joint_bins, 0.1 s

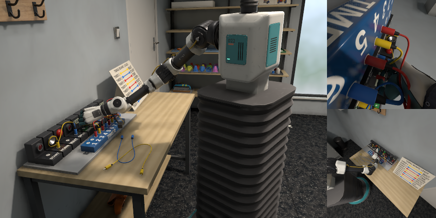R joints -13 52 62 -79 -16 73, 398 -687 796, 23 -88 -42, 97 23 5, 1, tips 18 35 106, 20 57 108, 7 45 63, -10 43 56, -22 42 50. Torso joints 336. Base. Camera 976 501 1307, -66 -67 -34, -70 71 -3

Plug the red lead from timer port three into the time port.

129 127 128 128 128 128 0 128 128 128 128 128 128 128 128 128 128 128 128 128 128 128 128 128 128 128
